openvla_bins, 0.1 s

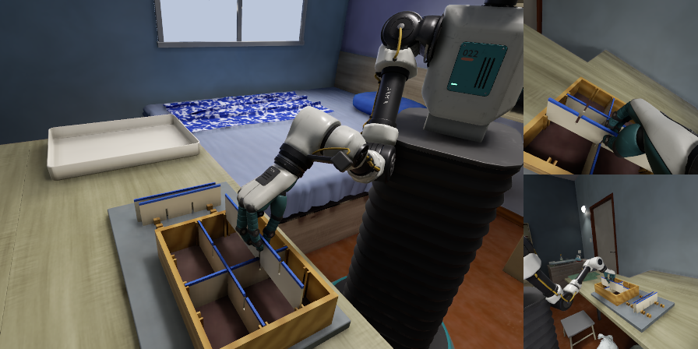R -1 121 565, -5 94 34, -88 12 -46, 0, tips 15 41 124, 24 53 126, 6 54 125, -10 43 56, -22 41 51. Base. Camera 512, 5 -87 -48

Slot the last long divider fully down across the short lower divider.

128 127 127 128 128 128 0 127 123 129 129 132 129 128 131 129 128 128 128 128 128 128 128 128 128
